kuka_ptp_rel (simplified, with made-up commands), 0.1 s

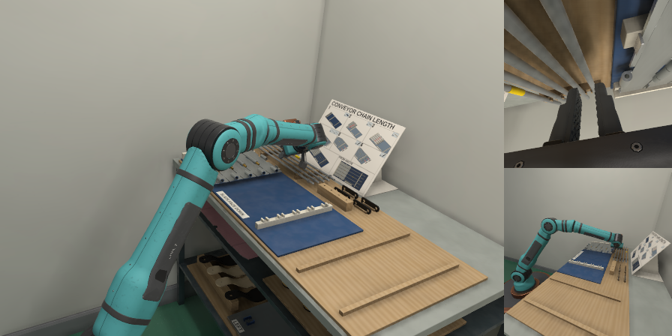R joints -44 32 73 53 64 -89, 644 783 68, -30 71 -64, -92 -39 0, 17. Camera 266 -774 705, 14 90 -40, 99 -13 7

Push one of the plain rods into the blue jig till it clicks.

PTP_REL {A1 0.02, A2 0.07, A3 0.73, A4 0.31, A5 -0.47, A6 -0.71}
